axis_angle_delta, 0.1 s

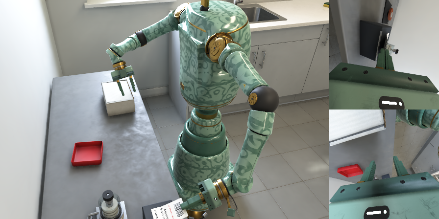R 424 -50 923, -19 51 -84, -98 -9 16, 50. L 348 639 862, 94 1 -34, 34 0 94, 0. Base. Camera 572 1201 1705, -21 -78 -58, -97 26 0

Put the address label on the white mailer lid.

right position: 0.0 0.0 0.0
left position: -0.6 -0.1 3.6; rotation: 0.95 0.02 -0.31 0.2; gripper: 0.0
base: 0.0 0.0 0.0
